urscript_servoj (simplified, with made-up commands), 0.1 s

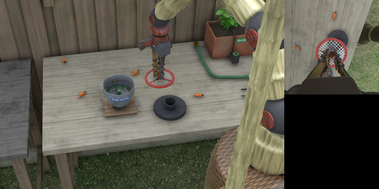R joints -1 30 33 78 -1 40 96, 656 8 185, -1 -1 -100, -100 8 1, 14. Torso joints 420. Camera -471 724 1316, 64 -36 -68, -49 -87 -1
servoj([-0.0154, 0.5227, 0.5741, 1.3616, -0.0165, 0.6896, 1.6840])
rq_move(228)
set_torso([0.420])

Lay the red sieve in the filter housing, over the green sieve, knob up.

servoj([-0.1063, 0.5998, 0.5332, 1.2705, -0.0023, 0.7417, 2.0921])
rq_move(254)
